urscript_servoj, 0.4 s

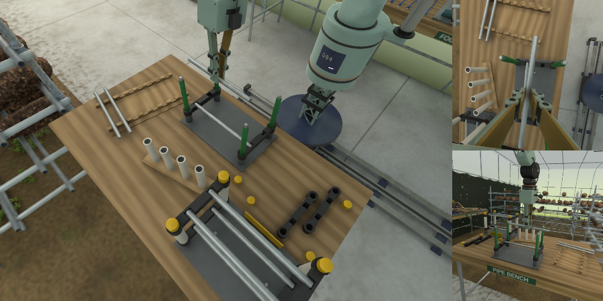R joints 12 33 105 6 35 -104, 807 -143 255, 16 3 -99, -99 4 -15, 14. Torso joints 150. Camera 1248 312 777, -39 -36 -85, -69 72 1
servoj([0.2067, 0.5674, 1.8244, 0.1030, 0.6047, -1.8158])
rq_move(234)
set_torso([0.150])

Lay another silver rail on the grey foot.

servoj([0.1483, 0.6347, 1.9671, 0.1735, 0.4123, -1.8665])
rq_move(255)
